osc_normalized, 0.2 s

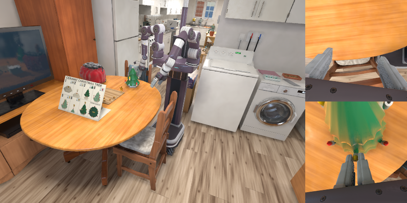R 67 -401 131, 19 -17 -97, -71 -71 -1, 12. L 485 32 285, 2 -44 -90, -99 14 -9, 94. Base. Camera 1571 571 822, -77 -40 -50, -49 87 6

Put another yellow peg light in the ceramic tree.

[-0.002, 0.000, 0.001, 0.000, 0.000, 0.000, 0.54, 0.000, 0.000, 0.000, 0.000, 0.000, 0.000, -1.00, 0.000, 0.000, 0.000]
